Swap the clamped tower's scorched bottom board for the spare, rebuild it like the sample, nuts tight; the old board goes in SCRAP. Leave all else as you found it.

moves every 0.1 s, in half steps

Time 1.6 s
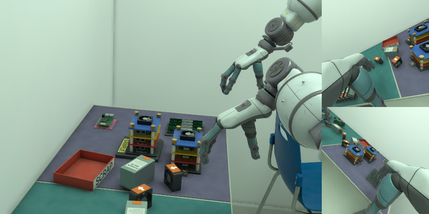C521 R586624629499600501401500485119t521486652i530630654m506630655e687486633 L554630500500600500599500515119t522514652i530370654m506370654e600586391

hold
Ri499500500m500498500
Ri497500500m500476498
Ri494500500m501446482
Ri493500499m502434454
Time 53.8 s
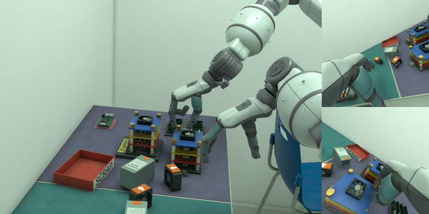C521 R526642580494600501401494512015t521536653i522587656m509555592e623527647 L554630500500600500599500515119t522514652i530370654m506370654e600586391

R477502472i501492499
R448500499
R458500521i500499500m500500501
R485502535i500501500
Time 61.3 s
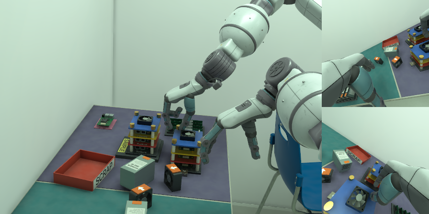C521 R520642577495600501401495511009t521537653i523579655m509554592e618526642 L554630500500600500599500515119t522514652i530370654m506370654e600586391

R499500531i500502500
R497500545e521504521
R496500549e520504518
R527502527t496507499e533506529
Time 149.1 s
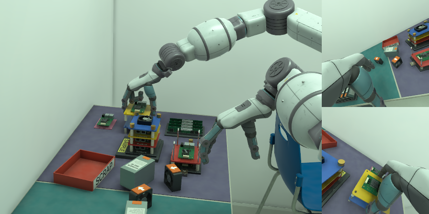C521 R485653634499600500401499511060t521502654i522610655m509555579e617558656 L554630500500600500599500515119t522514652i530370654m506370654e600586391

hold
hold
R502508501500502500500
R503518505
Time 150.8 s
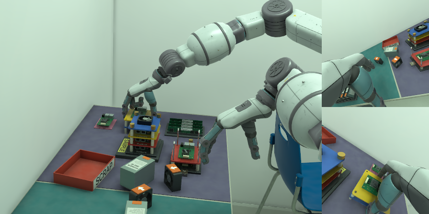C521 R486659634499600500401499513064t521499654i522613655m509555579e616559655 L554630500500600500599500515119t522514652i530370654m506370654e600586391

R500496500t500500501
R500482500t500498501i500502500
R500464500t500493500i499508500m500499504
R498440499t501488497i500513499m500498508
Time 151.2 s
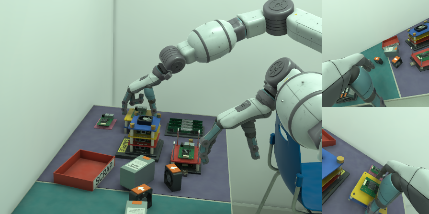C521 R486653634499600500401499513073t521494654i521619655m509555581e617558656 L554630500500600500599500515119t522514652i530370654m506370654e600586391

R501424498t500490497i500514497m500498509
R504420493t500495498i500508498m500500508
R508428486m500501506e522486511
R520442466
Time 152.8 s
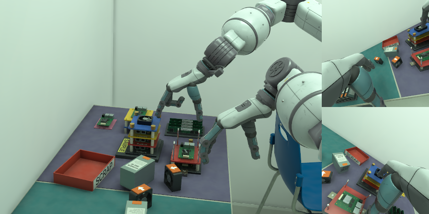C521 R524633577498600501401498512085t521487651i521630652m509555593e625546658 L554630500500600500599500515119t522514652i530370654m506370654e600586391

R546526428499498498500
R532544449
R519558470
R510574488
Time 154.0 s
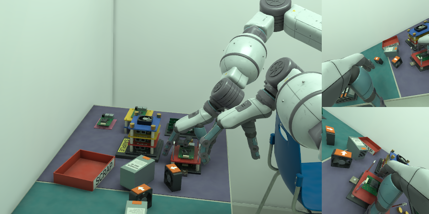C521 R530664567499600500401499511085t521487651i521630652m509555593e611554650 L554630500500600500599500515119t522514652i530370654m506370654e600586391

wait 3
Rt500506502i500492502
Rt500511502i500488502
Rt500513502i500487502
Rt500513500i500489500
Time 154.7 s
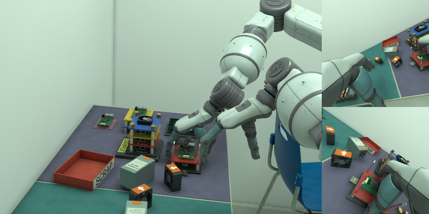C521 R530664567499600500401499511069t522497654i521618655m509555593e611554650 L554630500500600500599500515119t522514652i530370654m506370654e600586391

Rt500509500i500495500
Rt500499500i500501500
R500500500t500507501i501492501m500500498
Rt500518501i501480501m500499496
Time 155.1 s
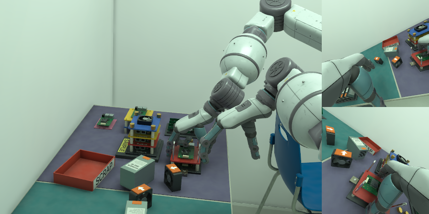C521 R530664567499600500401499511063t522501654i522614655m509555593e611554650 L554630500500600500599500515119t522514652i530370654m506370654e600586391

Rt501530500i502470500
Rm500500496
Rt501531499i502471499m500500496
Rm500500496
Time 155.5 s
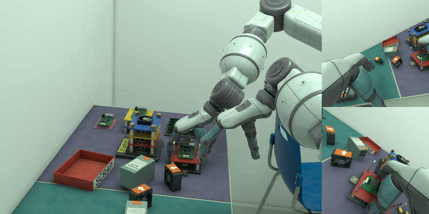C521 R530664567499600500401499511060t522502654i522611655m509554588e611554650 L554630500500600500599500515119t522514652i530370654m506370654e600586391

Rm500500496
hold
R500494500t501530499m500500496
R500486500
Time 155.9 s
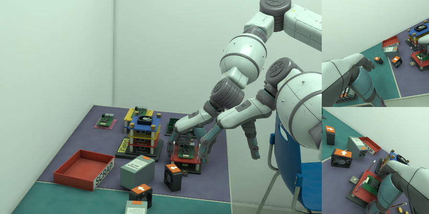C521 R530664567499600500401499511059t522503654i521611655m509554583e611553650 L554630500500600500599500515119t522514652i530370654m506370654e600586391

R500474500m500500497
R500464500m500501498
R501456498
R500452500
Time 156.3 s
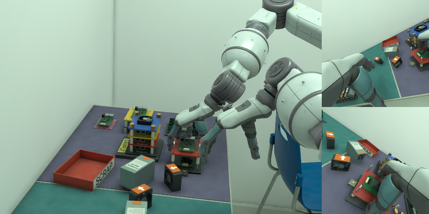C521 R530657567499600500401499511060t522503654i521611655m509555580e614551651 L554630500500600500599500515119t522514652i530370654m506370654e600586391

R500450500
R500452500
R500452500
R500450500
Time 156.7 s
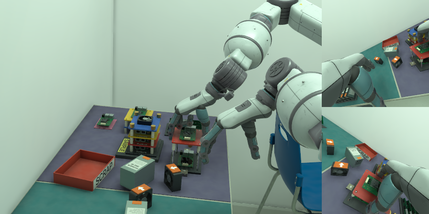C521 R530647567499600500401498511060t522503654i521611655m509555580e617547653 L554630500500600500599500515119t522514652i530370654m506370654e600586391

R501450498
R501454498
R498470499
R498488499
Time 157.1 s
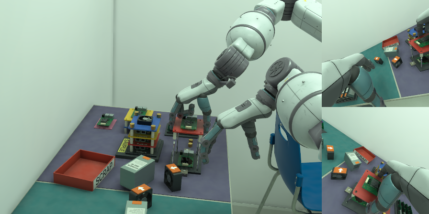C521 R530638567499600500401499511060t522503654i521611655m509555580e620543653 L554630500500600500599500515119t522514652i530370654m506370654e600586391

hold
R500500500
R500498500
R496484507
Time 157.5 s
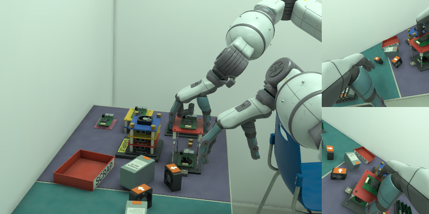C521 R530638567499600500401499511060t522503654i521611655m509555580e620543653 L554630500500600500599500515119t522514652i530370654m506370654e600586391

R489468516
R476464537
R461472559
R449484579
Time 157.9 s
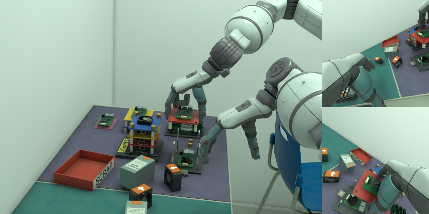C521 R525631574499600500401499511060t522503654i521611655m509555580e625543656 L554630499500600500599500515119t522514652i530370654m506370654e600586390

R443494587e522526523
R442500591
R442502591
R440500591
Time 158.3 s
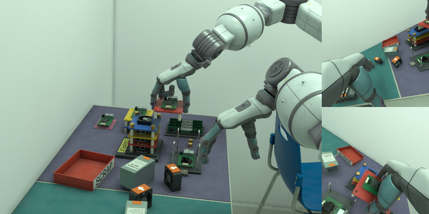C521 R512630594499600500401499511060t522503654i521611655m509555580e628548660 L554630500500600500599500515119t522514652i530370654m506370654e600586391

R442500591
R442500591
R442500591
R442504591
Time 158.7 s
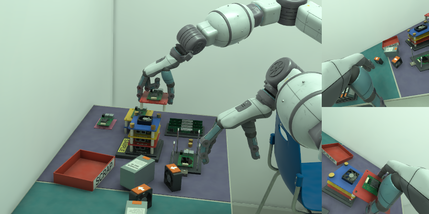C521 R500630613499600500401499511060t522503654i521611655m509555580e627549660 L554630500500600500599500515119t522514652i530370654m506370654e600586391

R442506589
R447516580
R454528570
R469542549
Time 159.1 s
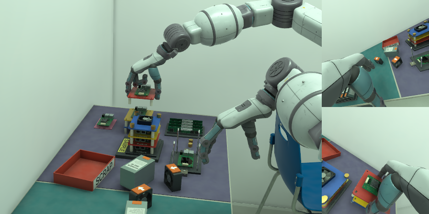C521 R488634631499600500401499511060t521503654i521611655m509555580e622552658 L554630500500600500599500515119t522514652i530370654m506370654e600586391

R484550526499502502500e486524498
R495548509
R499540504
R500524500
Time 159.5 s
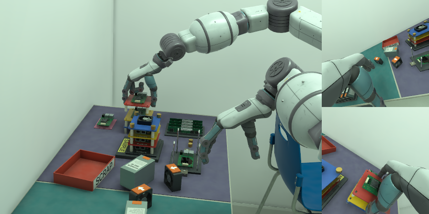C521 R486644634499600500401499512060t521503654i521611655m509555580e620556657 L554630500500600500599500515119t522514652i530370654m506370654e600586391

R501512498
R501504498
hold
hold
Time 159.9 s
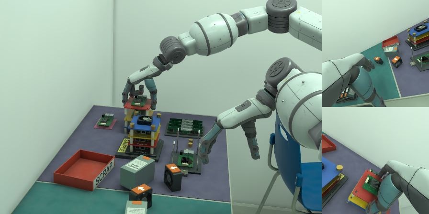C521 R486646634499600500401499512060t521503654i521611655m509555580e619556657 L554630500500600500599500515119t522514652i530370654m506370654e600586391

R502508499t502530499m500501499
R504518499500502500500
R504522501
R502522501
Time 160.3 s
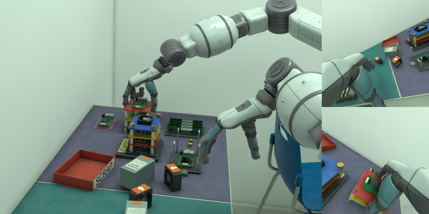C521 R486649634499600500401499512060t522503654i521611655m509556579e619557657 L554630500500600500599500515119t522514652i530370654m506370654e600586391

R500516500
R500510500
hold
hold
hold
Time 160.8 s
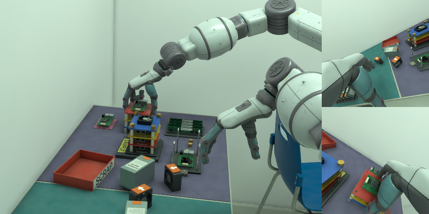C521 R486651634499600500401499512060t522503654i521611655m509556579e618557657 L554630500500600500599500515119t522514652i530370654m506370654e600586391

Rt501522500i501479500
R500500500500498500500t500507501i500493501
Rt500499500i500500501
Ri501500500
Ri501500500
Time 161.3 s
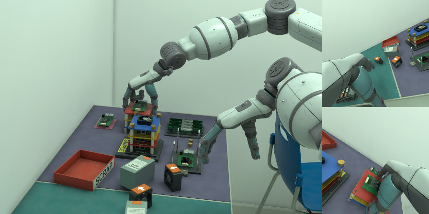C521 R486651634499600500401499512064t522500653i521614655m509556579e618558657 L554630500500600500599500515119t522514652i530370654m506370654e600586391

R500498500500502500500t500500501
R500486500t500498500i500502500
R500470500t500494500i500507500m500499504
R500452500t500489499i500512499m500498508
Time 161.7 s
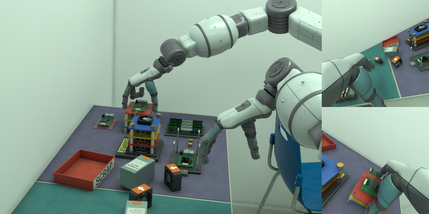C521 R486647634499600500401499512071t522496654i521620655m509555581e619557657 L554630500500600500599500515119t522514652i530370654m506370654e600586391

R501442498t500488498i500512498m500498509
R498444499m500500509
R500456500
R500476500m500500504
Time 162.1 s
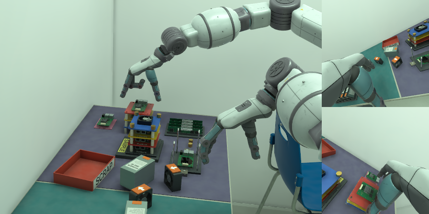C521 R486637634498600500401498513084t522486652i521628653m509554591e622553658 L554630500500600500599500515119t522514652i530370654m506370654e600586391

hold
hold
hold
hold
Rt499500500
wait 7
R505494491t500503501i500497501
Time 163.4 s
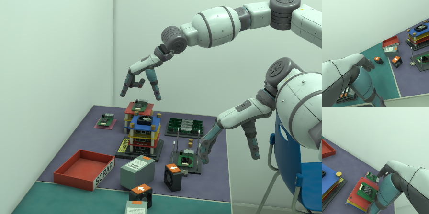C521 R487636634499600500401499513084t521486652i521627653m509554592e622553658 L554630500500600500599500515119t522514652i530370654m506370654e600586391

R512490481t500506501i500494501
R520490466t500509501i500491501
R528494454t500510501i500490500
R537496440499500502500t500510500i500490500
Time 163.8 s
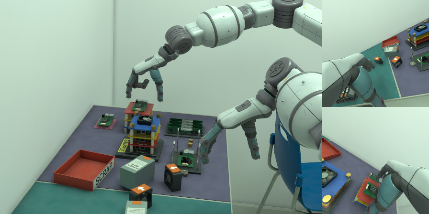C521 R491634626498600500401498513067t521497653i522615655m509554592e624552659 L554630500500600500599500515119t522514652i530370654m506370654e600586391

R541500431t500511500i500490500
R545500428t500511500i500490499e514500508
R545500426502498501500t500510499i500490493
R546500424t500510495i501490488
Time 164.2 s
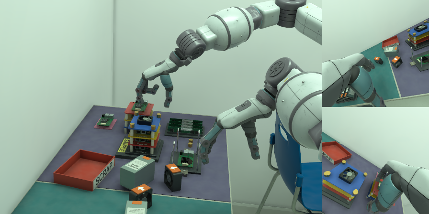C521 R501634610497600501401496512046t522511653i522601650m509554592e627551661 L554630500500600500599500515119t522514652i530370654m506370654e600586391

R546500424499500502500t501511487i502491484
R546500424t503511482i503491487
R547500426t502507485i502495493
R545500426500498500500t501507492i501496498
